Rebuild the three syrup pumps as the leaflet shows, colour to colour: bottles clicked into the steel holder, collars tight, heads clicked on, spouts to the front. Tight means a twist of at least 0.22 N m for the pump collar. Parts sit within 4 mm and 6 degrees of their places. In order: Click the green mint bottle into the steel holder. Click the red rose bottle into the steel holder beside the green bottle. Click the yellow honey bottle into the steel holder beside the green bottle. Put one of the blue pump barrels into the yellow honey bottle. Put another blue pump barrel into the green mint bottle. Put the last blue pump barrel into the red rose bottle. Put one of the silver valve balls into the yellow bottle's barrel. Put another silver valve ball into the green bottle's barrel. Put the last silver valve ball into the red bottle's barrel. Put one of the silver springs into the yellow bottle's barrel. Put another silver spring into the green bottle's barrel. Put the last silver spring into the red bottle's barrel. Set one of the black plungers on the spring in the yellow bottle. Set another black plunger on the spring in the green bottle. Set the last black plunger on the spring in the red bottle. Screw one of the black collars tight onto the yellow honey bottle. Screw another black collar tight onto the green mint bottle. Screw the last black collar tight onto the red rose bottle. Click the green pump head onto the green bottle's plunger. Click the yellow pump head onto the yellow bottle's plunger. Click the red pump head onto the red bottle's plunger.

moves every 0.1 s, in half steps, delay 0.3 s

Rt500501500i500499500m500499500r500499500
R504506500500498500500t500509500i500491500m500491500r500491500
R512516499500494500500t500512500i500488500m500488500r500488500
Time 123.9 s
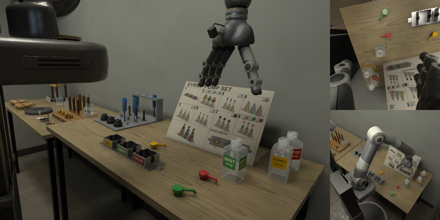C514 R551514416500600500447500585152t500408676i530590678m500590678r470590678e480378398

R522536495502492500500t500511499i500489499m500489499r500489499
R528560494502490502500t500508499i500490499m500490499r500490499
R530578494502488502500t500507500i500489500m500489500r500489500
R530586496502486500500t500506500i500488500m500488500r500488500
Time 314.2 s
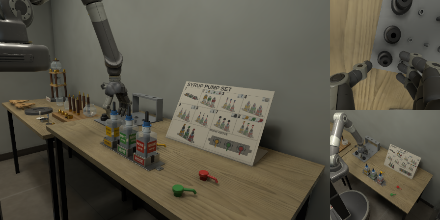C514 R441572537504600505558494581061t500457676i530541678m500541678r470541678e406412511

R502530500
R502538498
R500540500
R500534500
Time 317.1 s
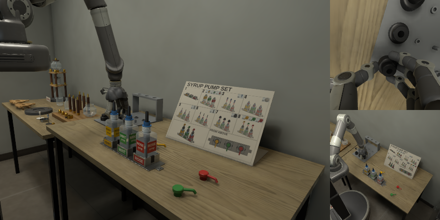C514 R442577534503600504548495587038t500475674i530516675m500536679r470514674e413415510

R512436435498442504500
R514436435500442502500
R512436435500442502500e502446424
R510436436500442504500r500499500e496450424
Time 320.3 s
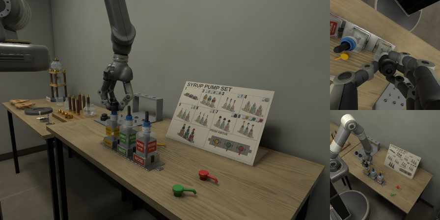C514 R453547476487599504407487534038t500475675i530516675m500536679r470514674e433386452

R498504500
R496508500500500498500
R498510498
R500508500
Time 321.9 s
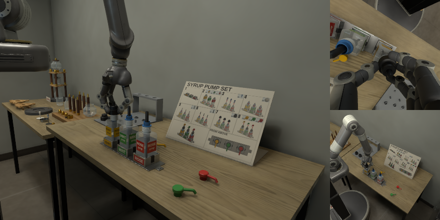C514 R453550475488599505407488534038t500475675i530516675m500536679r470514674e436388453

R492502502
R494502496
R494502494
R498504492
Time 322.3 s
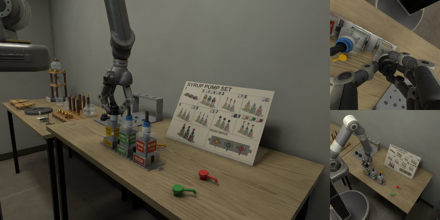C514 R453551476489599504407488534038t500475675i530516675m500536679r470514674e436388454

R502504494
R506504500e504504506
R506502506t500522492m500466488e501502510
R500502508e500502508
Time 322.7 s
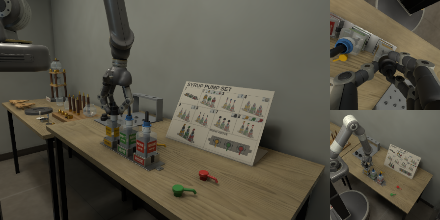C514 R453551475489599504407488534038t500475675i530516675m500536679r470514674e436388453

R496502506
R494502504
R494502498
R494502494t500524491i500497499
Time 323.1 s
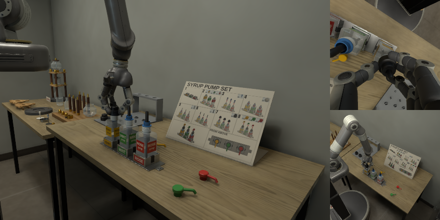C514 R453551476488599504407487534038t500474675i530515674m500535679r470514674e436389455

R500502494
R504502496
R506502502
R504502506
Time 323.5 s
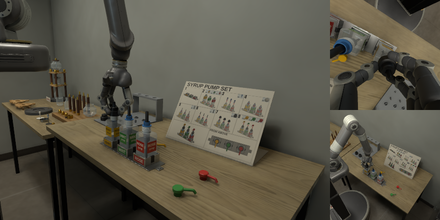C514 R452551475489599504407488534038t500474675i530514675m500535678r470514674e436389454

R502502506
R498502504
R498504502
hold
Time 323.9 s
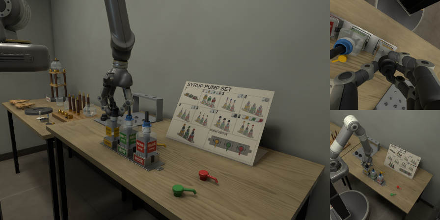C514 R453552476488599504407487534038t500474675i530515675m500535678r470515674e437389454

R500504502
hold
hold
R498504500500522500500t500521492m500473491r500502501
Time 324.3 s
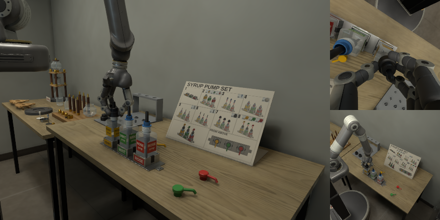C514 R453552475489599504407488534037t500475675i530515675m500535679r470515674e437389455

R496502500498548498500t500518494i500498499m500474492r500503502
R494502500496576496500t500515495i500499500m500475493r500504502
R492502500494596496500t500514496i500500499
R492500502494604496500t500513496i500501500m500474492
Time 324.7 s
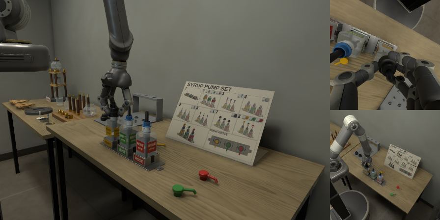C514 R453552475491599506414489550038t500475675i530515675m500536678r470515675e436389455

R492500504492606498500t500513496i500502500m500474492r500499499
R492500504492606500500t500513496i500502501e464498562
R494500504492606500500m500476493
R494500504494606502500
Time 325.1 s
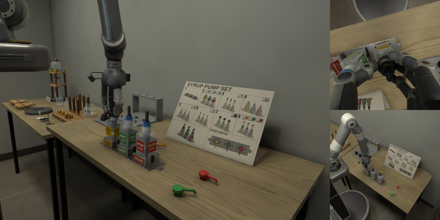C514 R451552475499600505472495596038t500472676i530516675m500534678r470518676e431387462

R496498504496606502500t500515495i500499500m500478494
R496500504498606502500
R496500506498606500500
R496500506498606500500e465512552
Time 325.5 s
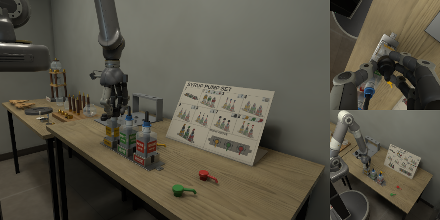C514 R451552475500600501550499586038t500471676i530517676m500533678r470517675e424388474

R498500506500606500500
R498500506500606500500
R498500504500606502500t500515495i500501500m500479494e463520552
R500500506500606502500
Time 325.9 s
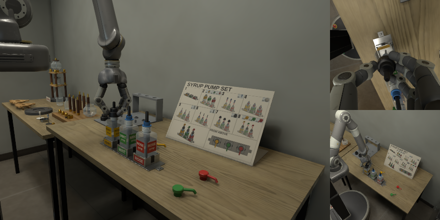C514 R450552476500600500594500533038t500471676i530516675m500533678r470517675e419389481

R500500506500606500500
R500500504500606500500
R502500504500606500500
R502500504500606500500
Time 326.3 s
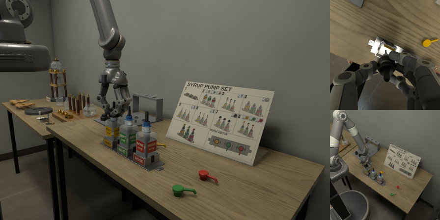C514 R450552476500600500584500445038t500471676i530517675m500533678r470517675e410394493

R502500502502604500500
R502500502502604500500e476528537
R502500500500604500500
R502500500500606500500t500517495i500498500m500477495r500498500
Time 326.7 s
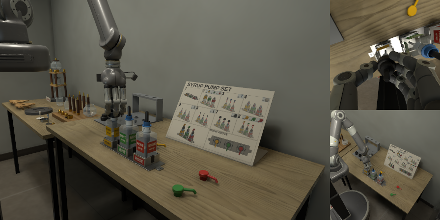C514 R451553477500600500518500402038t500472676i530517675m500533678r470517675e404400502

R502500500502602500500
R500500500502582500500
R500500500500558498500
R498500500500530498500t500515495m500481495r500501500
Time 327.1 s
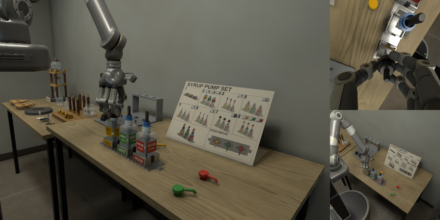C514 R451553477500600500442500419038t500472677i530517676m500533678r470516675e399406509

Rt500513495i500501500r500502500
R498500500502502500500t500512496m500482496r500503501
Rt500511496i500502500m500483496
Rt500509497m500486497
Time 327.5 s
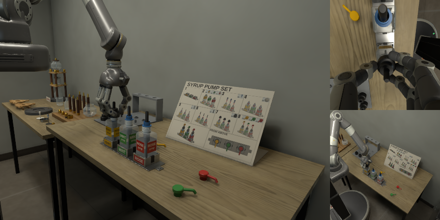C514 R452553477500600500422500437038t500471677i530516676m500533678r470516675e397408511

R498500502500496500500t500503499i500499500m500495499r500499499
Rt500499500i500499500m500501500r500499499
R500500502500494498500t500498500i500501500m500502500r500501500
R500500500500490498500t500497500i500504500m500503500r500504500
